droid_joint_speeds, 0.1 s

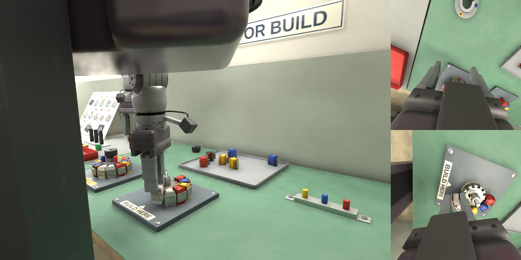R joints -42 43 50 110 0 -22 -39, 206 -60 62, 0 0 -100, 99 -15 0, 23. L joints -10 66 20 53 0 41 -9, 562 106 110, 0 0 -100, -32 -95 0, 71. Torso joints 852. Base. Camera -258 -197 259, 98 10 -17, 9 -100 -2

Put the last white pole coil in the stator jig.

[-0.02, 0.09, 0.01, -0.09, 0.00, -0.01, 0.02, 0.85, 0.00, 0.00, 0.00, 0.00, 0.00, 0.00, 0.00, 0.24, 0.000, 0.000, 0.000, 0.00]
